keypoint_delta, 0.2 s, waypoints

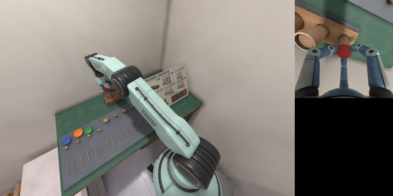R -325 564 549, -1 100 1, -92 -1 -40, 33, tips 0 -24 145, 21 13 145, -21 12 146. Base. Camera 700, 0 77 64, 100 0 0

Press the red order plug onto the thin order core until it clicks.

R500502501486501492514501504t500527486i468480478m532481478 B500500500
